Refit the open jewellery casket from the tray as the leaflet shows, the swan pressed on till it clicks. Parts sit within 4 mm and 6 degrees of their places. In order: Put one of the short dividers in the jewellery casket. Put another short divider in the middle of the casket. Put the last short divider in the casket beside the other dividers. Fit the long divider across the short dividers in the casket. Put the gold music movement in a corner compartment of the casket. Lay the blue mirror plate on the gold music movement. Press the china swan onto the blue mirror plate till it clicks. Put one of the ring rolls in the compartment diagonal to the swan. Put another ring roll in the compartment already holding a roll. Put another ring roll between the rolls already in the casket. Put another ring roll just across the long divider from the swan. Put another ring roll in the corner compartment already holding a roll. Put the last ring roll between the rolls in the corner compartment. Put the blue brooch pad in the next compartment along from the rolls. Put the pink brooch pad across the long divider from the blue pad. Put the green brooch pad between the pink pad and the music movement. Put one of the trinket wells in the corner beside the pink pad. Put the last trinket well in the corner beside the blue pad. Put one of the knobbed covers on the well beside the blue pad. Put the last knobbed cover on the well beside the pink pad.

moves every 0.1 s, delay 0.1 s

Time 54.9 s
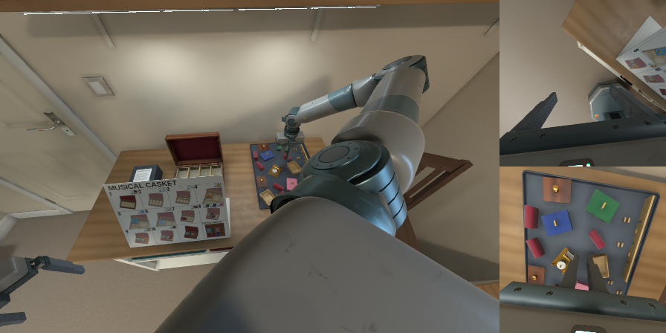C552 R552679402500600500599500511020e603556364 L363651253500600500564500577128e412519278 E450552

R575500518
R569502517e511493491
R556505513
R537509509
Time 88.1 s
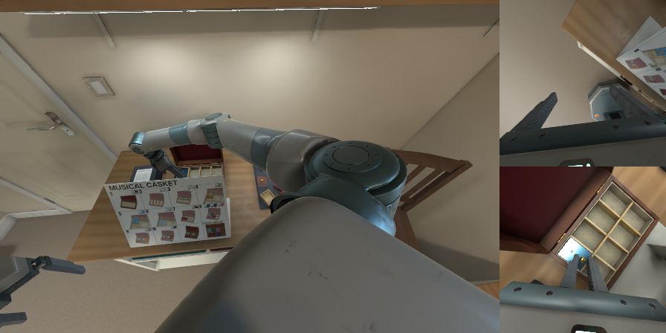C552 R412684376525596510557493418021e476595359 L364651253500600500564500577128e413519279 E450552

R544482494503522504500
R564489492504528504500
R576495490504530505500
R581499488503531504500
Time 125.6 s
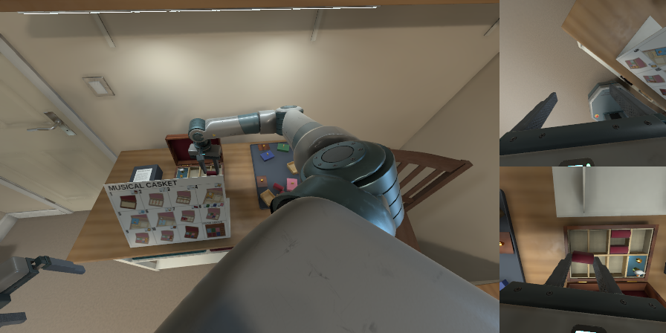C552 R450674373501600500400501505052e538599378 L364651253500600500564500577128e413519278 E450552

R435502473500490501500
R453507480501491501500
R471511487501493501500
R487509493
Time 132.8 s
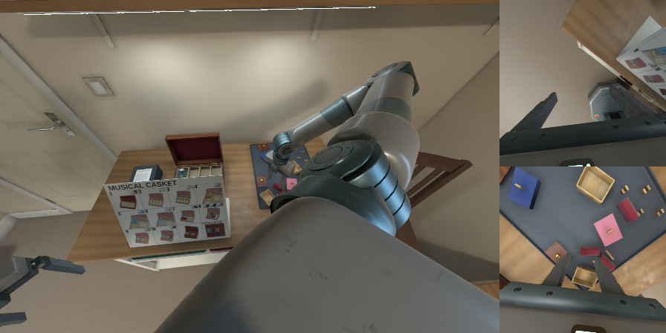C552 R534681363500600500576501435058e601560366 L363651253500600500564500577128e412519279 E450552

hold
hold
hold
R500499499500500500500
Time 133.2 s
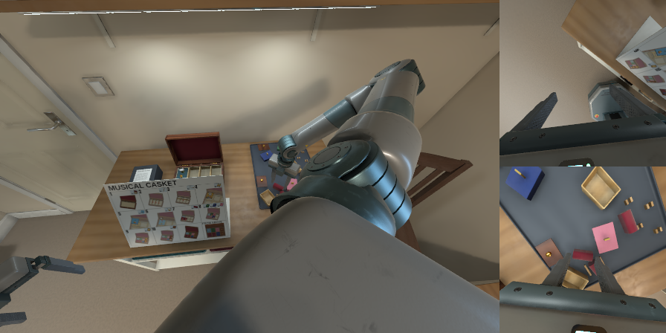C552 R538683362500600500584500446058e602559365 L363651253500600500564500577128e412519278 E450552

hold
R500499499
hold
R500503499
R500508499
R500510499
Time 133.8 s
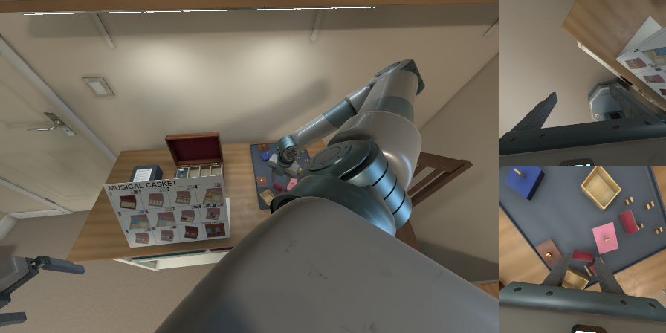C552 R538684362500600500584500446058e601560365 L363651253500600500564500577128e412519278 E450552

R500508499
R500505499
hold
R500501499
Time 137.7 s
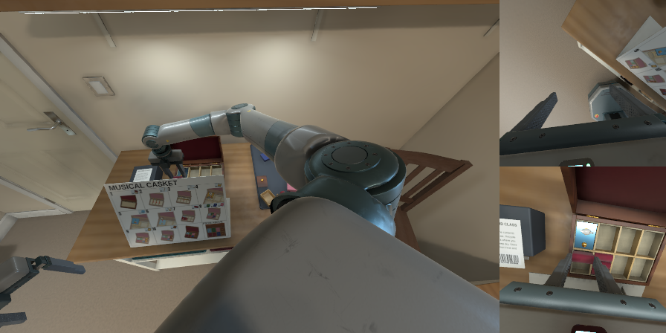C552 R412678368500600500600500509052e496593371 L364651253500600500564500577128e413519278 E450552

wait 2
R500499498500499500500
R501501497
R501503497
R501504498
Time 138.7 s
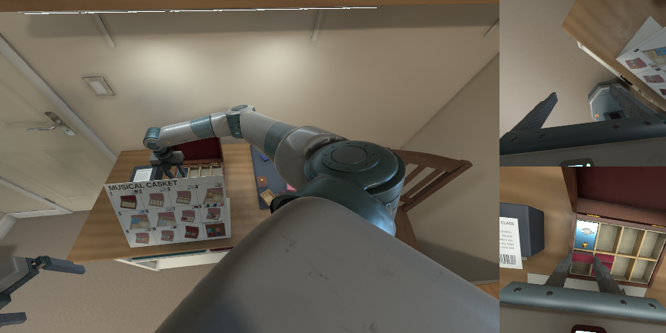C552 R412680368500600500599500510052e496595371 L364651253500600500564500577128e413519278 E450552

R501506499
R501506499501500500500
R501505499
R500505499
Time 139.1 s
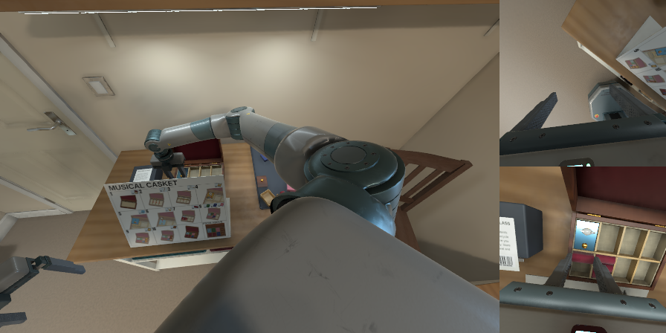C552 R412683368500600500599500510052e495596370 L364651253500600500564500577128e413519278 E450552

R500505499
R500505499
hold
R500501499
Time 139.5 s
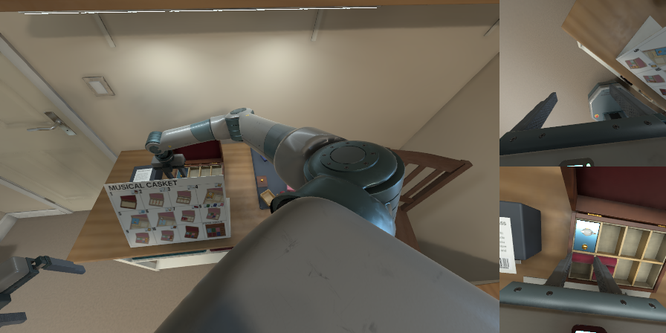C552 R412685368500600500599500510052e495597370 L364651253500600500564500577128e413519278 E450552

hold
hold
R501499499
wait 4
R501498499
hold
hold
hold
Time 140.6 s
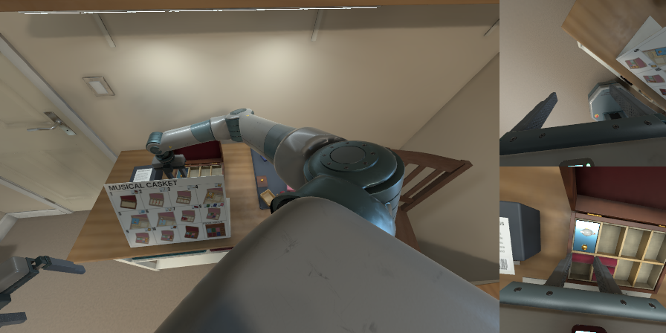C552 R412685368500600500599500510052e495597370 L364651253500600500564500577128e413519278 E450552

R500499499500500500510
R500499499500500500506
R500497498
R501488498
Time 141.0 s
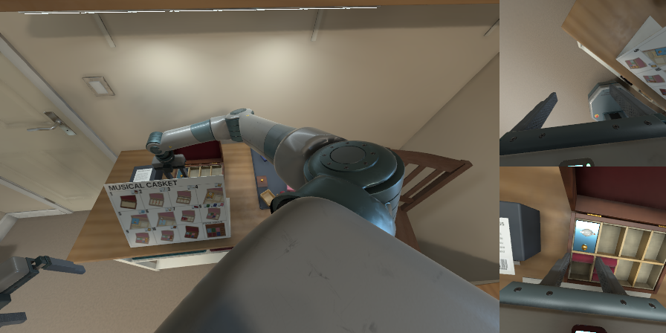C552 R412685368500600500599500510058e495597369 L364651253500600500564500577128e413519278 E450552

R504479499500501500500
R519475501500507500500
R538477503500514500500
R558485505500519500500
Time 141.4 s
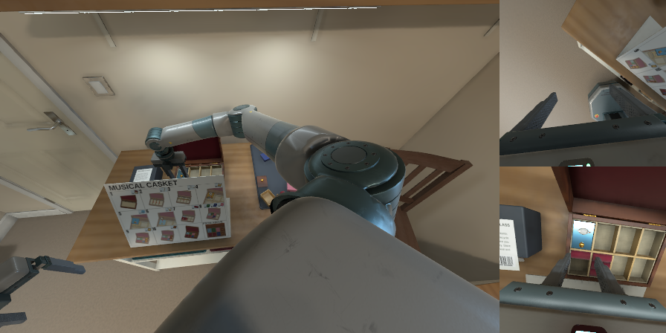C552 R416679369500600501600500506058e498595372 L364651253500600500564500577128e413519279 E450552

R572493507500520500500
R579498508499521500500
R581500508499521499500
R582501507499522499500
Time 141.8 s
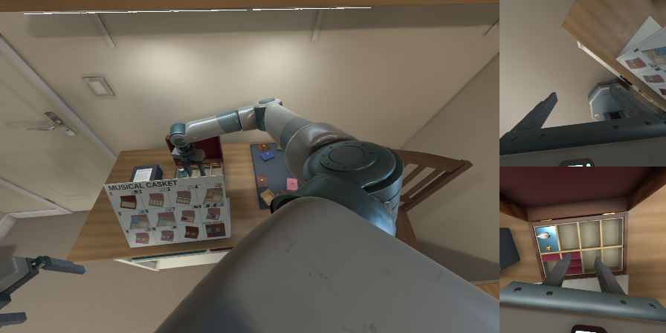C552 R439677371499600501598501482058e519593379 L364651253500600500564500577128e413519278 E450552

R582501506499522499500
R582501506500522500500
R582501505500522500500
R582501504500522499500e573478494
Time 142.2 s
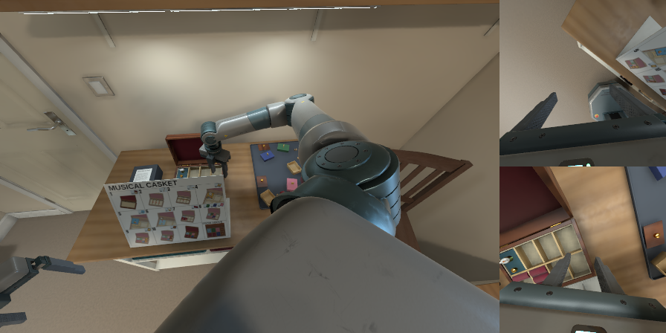C552 R467677374500600501590501457058e546590381 L364651253500600500564500577128e412519278 E450552

R582500503499522499500e569473491
R581500501499522499500e567469488
R581500499499522500500
R581501497500522500500
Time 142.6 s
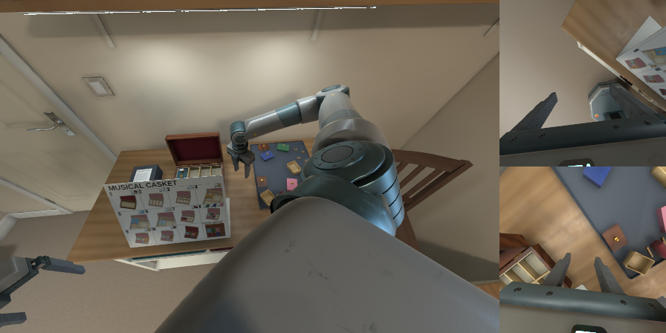C552 R494678375500600500576500435058e571581378 L364651253500600500564500577128e412519278 E450552

R582500496500522500500
R582500495500522500500
R581500493499522500500
R581500492499522499500
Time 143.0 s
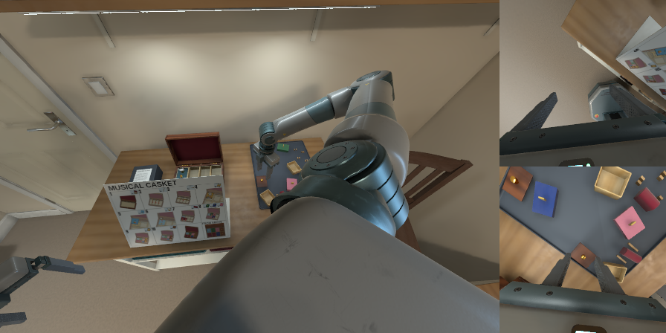C552 R522679375500600500556501417058e592568371 L363651253500600500564500577128e412519278 E450552

R581500492500522499500
R581500493500521500500
R580500493500521500500
R575502493500519500500e522464477
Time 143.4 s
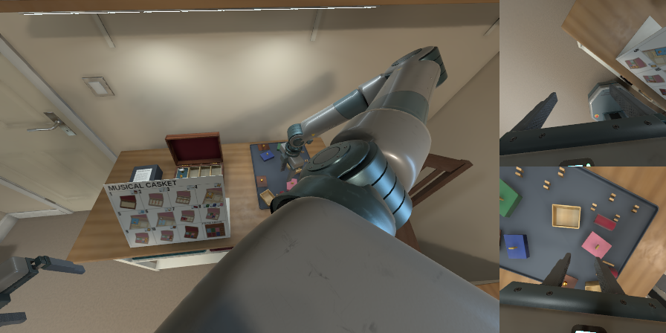C552 R550679373500600500533500406058e606551362 L363651253500600500564500577128e412519278 E450552

R567505493500517500500
R548509495500514500500
R529511496500512499500
R513509498
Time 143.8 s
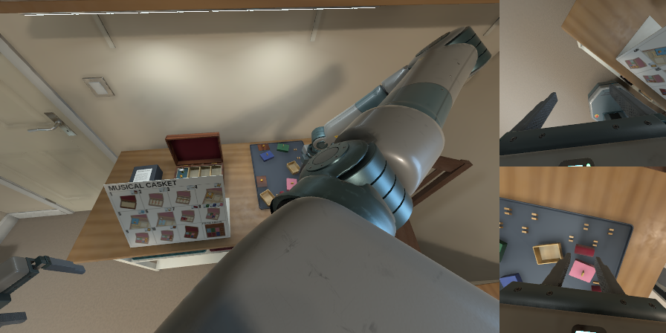C552 R571682371499600500514500401058e612541355 L363651253500600500564500577128e411519279 E450552

hold
R501501498500501500500
R500499498
hold
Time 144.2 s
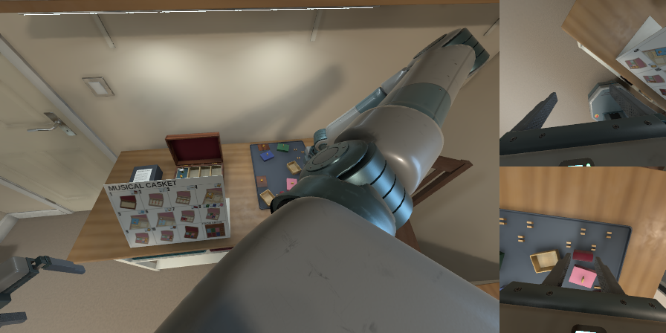C552 R573684371500600500509500400058e612542355 L363651253500600500564500577128e411519278 E450552

hold
R500504499
R499508498
R499510498501500500500
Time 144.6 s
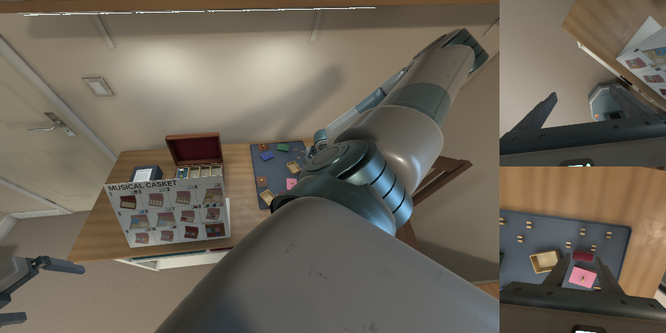C552 R573684371500600500509500400058e612542356 L363651253500600500564500577128e411519278 E450552

R500508499
R500504499
R500502499
hold
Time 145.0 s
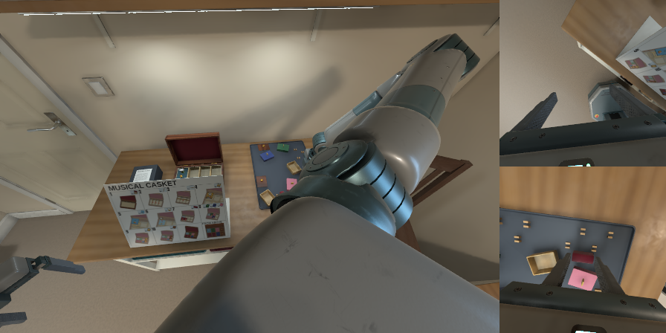C552 R573687371500600500509500400058e611545357 L363651253500600500564500577128e411519278 E450552

hold
hold
R500499498500500500482
hold
hold
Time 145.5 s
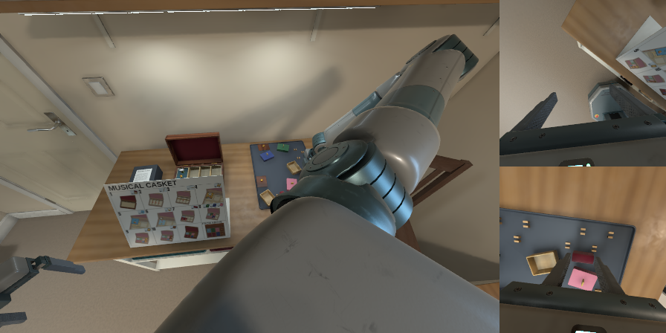C552 R573688371500600500509500400053e611545357 L363651253500600500564500577128e411519278 E450552

hold
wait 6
R500488498
R498477498500501500500
R486468499500507500500
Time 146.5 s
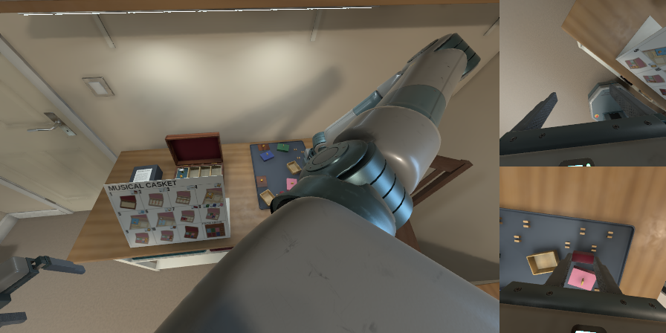C552 R573686370500600500509500400052e611544356 L363651253500600500564500577128e411519278 E450552

R471465499500514500500
R450473499500518500500
R433484499500520500500
R422493499500520500500
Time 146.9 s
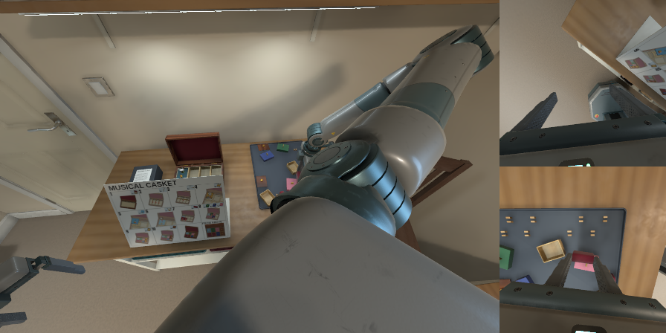C552 R561676371500600500493500400052e612540355 L363651253500600500564500577128e411519279 E450552

R418497499500521500500
R418498499500521500500
R418498499500521500500
R418497498501521500500
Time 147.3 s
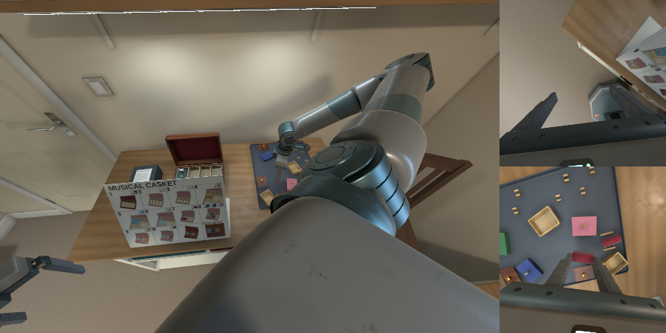C552 R534675371500600500469500405052e604555364 L363651253500600500564500577128e412519278 E450552

R417497497501521501500
R417498496501521501500e439546527
R418498494500521501500
R418498493501521500500
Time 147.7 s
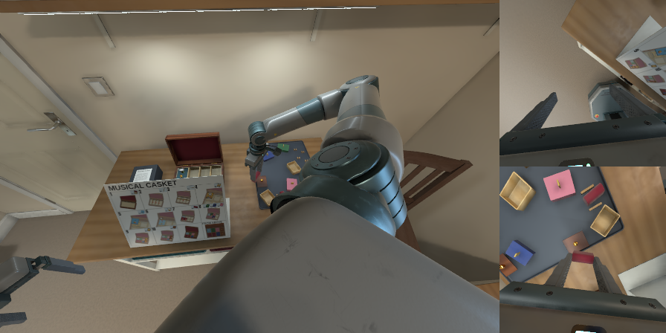C552 R502674370500600500443500418052e581575376 L363651253500600500564500577128e412519278 E450552

R418498491501522500500
R418498489501522500500
R418498488500522500500
R418498486500522501500e421527503
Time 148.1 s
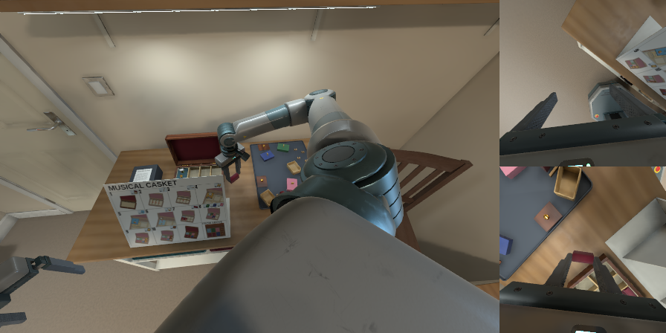C552 R478674368501600500426500433052e562585380 L364651253500600500564500577128e412519278 E450552

R419498485501522501500
R419497484501522501500
R419497484501522501500
R419497483501521501500
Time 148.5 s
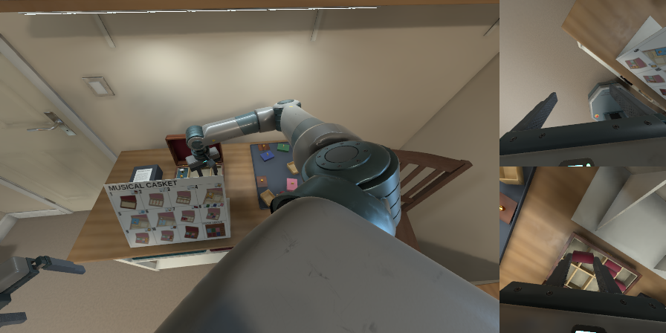C552 R450674363500600500411500454052e536594380 L364651253500600500564500577128e412519278 E450552

R420498483501521500500
R426501484501519500500
R434503486501517501500
R453508490501514501500
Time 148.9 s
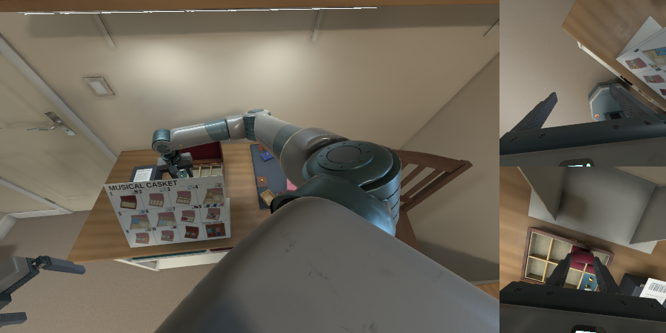C552 R423674358501600500403501477052e509600373 L364651253500600500564500577128e413519278 E450552

R473511494501511501500
R489510498501507501500
R497505499
hold
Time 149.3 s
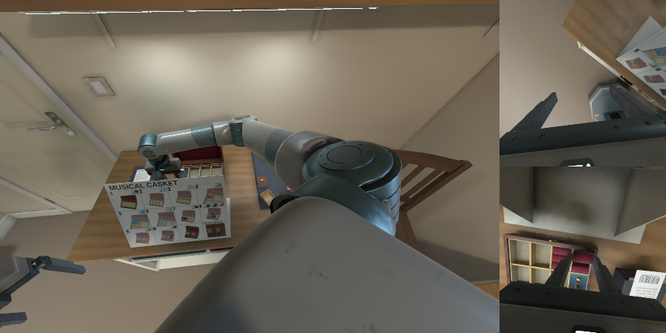C552 R413678356500600500401500490052e497602368 L364651253500600500564500577128e413519279 E450552

hold
hold
hold
R501499500499501500500
R501500501
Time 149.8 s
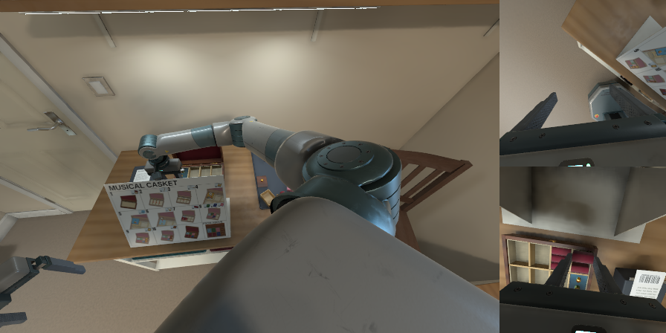C552 R413678356500600501401500490052e497603368 L364651253500600500564500577128e413519279 E450552

hold
R501502499
R500503499
R500505499
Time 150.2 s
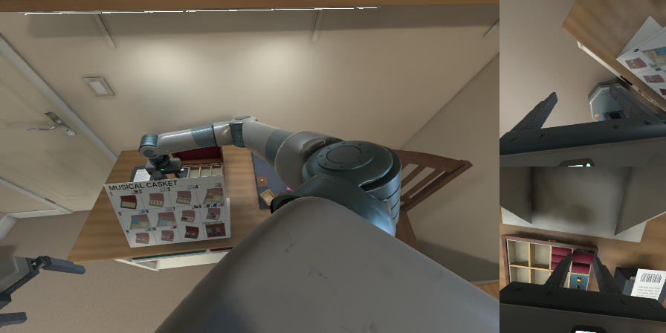C552 R413678357500600499400500491052e497603368 L364651253500600500564500577128e413519278 E450552

R500505499
R501506499
R501506499
R501506499
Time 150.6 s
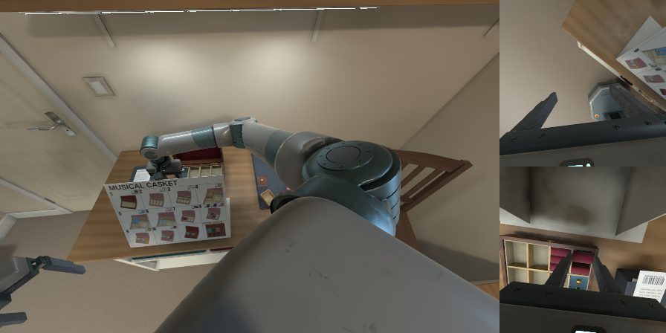C552 R413681357500600499400500491052e497604367 L364651253500600500564500577128e413519279 E450552

R500505498
R500505498
R500505498
R501506498
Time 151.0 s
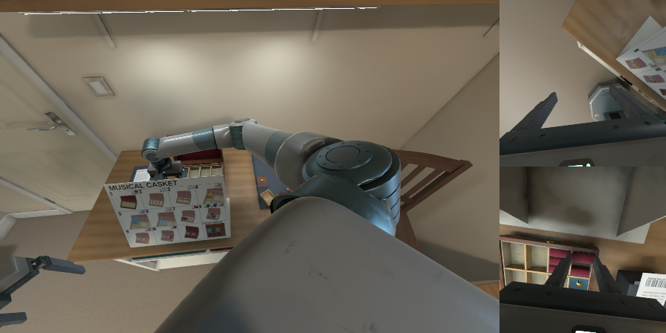C552 R413683356500600499400500491052e497605366 L364651253500600500564500577128e413519278 E450552

R501506498
R501505498
hold
hold
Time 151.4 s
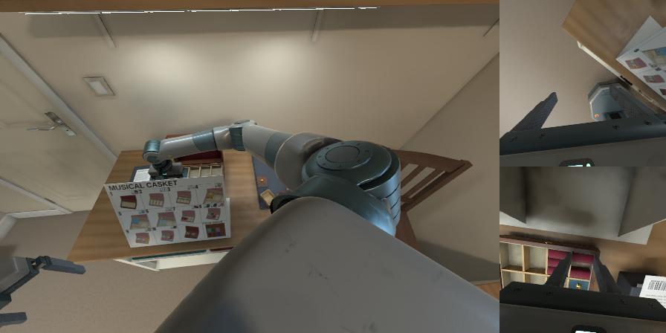C552 R413685356500600500400500491052e497606366 L364651253500600500564500577128e413519278 E450552

hold
hold
R500499499500500500510
R500499499500500500506
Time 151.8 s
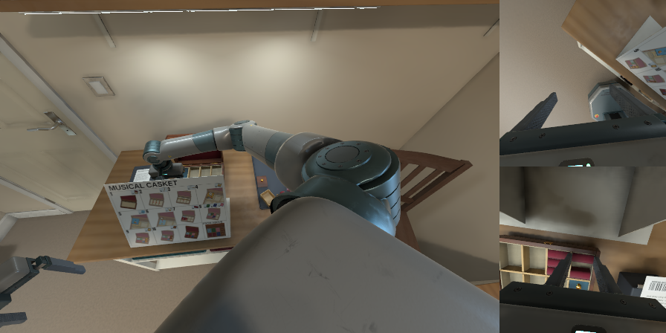C552 R413685356500600500400500491055e497606366 L364651253500600500564500577128e413519278 E450552

hold
hold
R502494499500498500500
R504487499500495500500
R517482502500490501500
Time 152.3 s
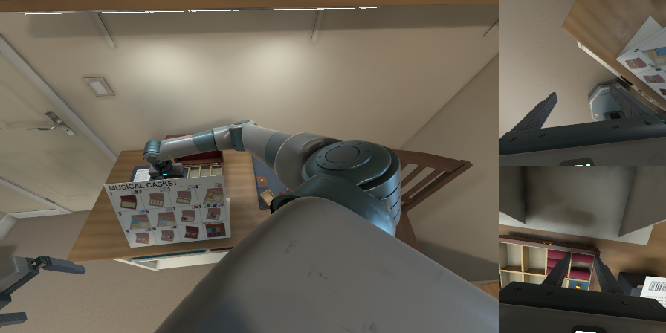C552 R413685356500600500400500490058e497606366 L364651253500600500564500577128e413519278 E450552

R538483507500483501500
R559488511500478501500
R572494514500475501500
R577497514499474501500
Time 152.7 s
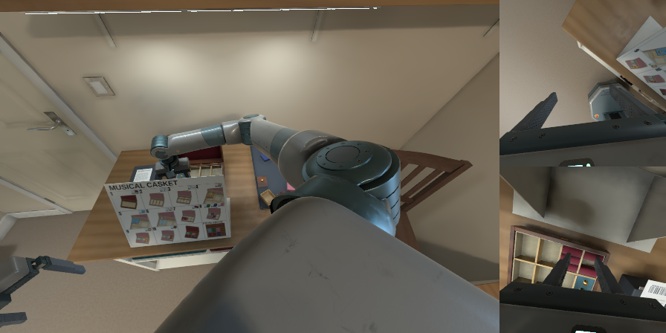C552 R427680359499600500405499470058e515602374 L364651253500600500564500577128e413519279 E450552

R578499514499473501500e574481519
R578499512500472501500
R579499510500472501500
R579499506500472501500
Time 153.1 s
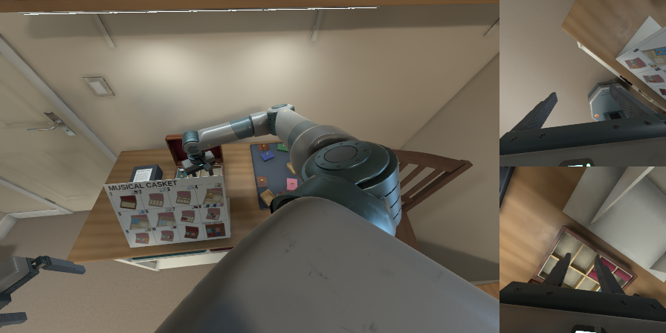C552 R450680364497600500417497444058e534597379 L364651253500600500564500577128e412519278 E450552

R579499502500472501500
R580499497500471501500
R579499493500471501500
R579499488501471501500
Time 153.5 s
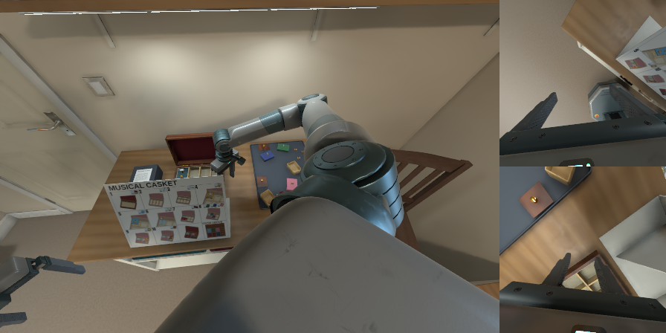C552 R477680366495600499440497420058e560588379 L364651253500600500564500577128e412519278 E450552

R578498484501472501500
R577498480501472501500
R576498477501472501500
R576499475501473502500
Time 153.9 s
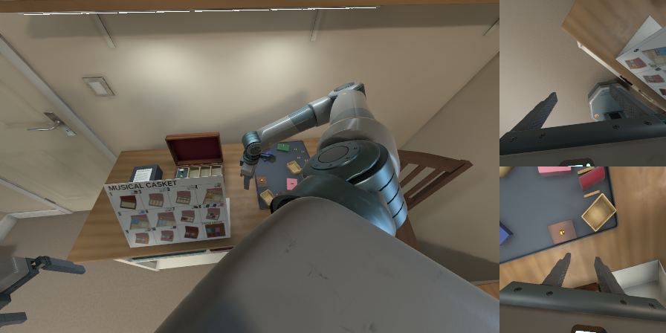C552 R503680361494600499471497404058e583576374 L364651253500600500564500577128e412519278 E450552

R576499474501474502500
R572500474501475501500
R565503476501476501500
R551506481501480501500
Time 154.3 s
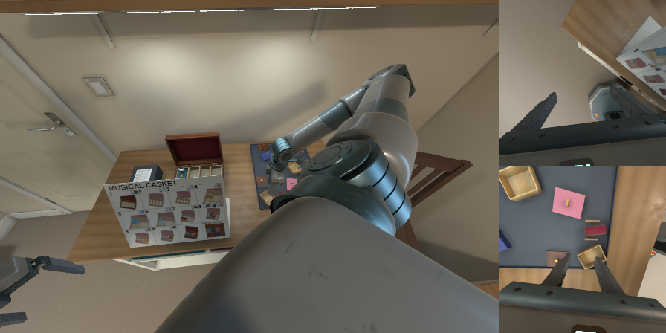C552 R529680353492600498502499400058e600561366 L363651253500600500564500577128e412519278 E450552

R532510488500484501500
R516509493500489500500
R506506497500494500500
hold
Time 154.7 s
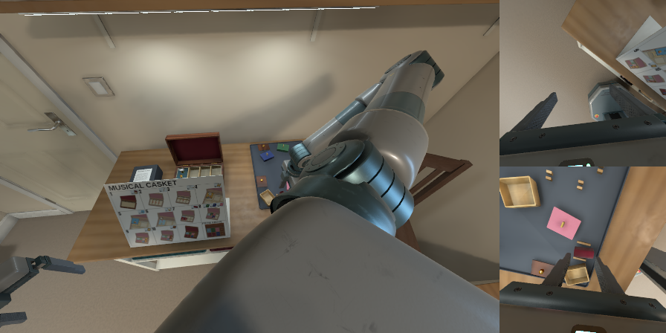C552 R542683349491600498523500403058e605554363 L363651253500600500564500577128e411519279 E450552

R501500498
hold
hold
R500504498
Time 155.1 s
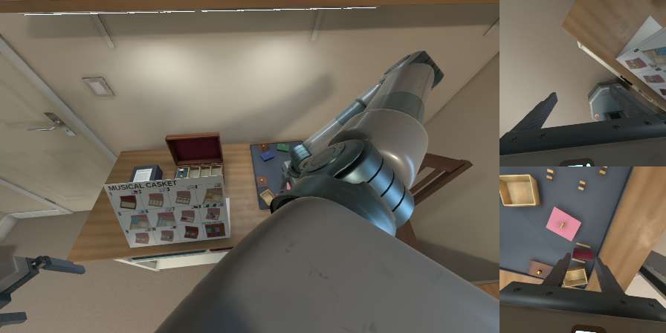C552 R543684348492600497525500403058e605554362 L363651253500600500564500577128e412519278 E450552

R500508498501500500500
R500510499
R500508499
R500505499
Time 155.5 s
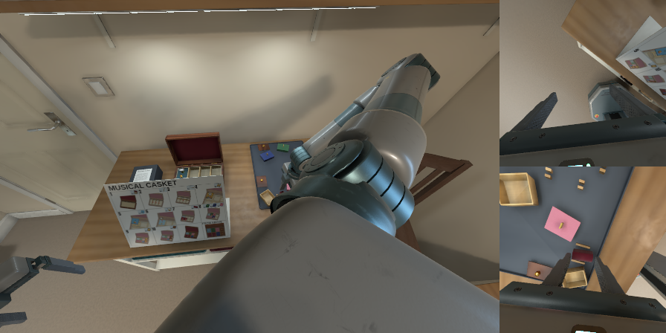C552 R543686348492600498525500403058e605556363 L363651253500600500564500577128e412519278 E450552

hold
hold
hold
R500499499500500500482
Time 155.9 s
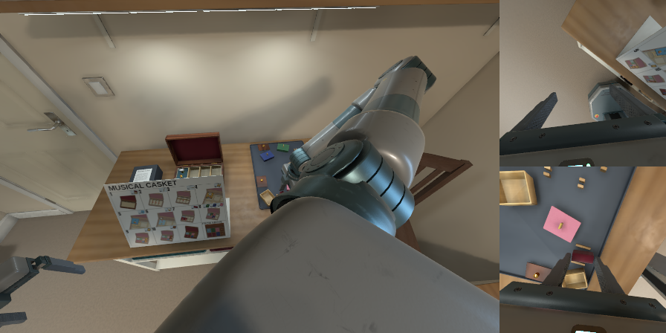C552 R543687348492600498525500403058e604557363 L363651253500600500564500577128e412519278 E450552

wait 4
R500499498
hold
hold
R500488498
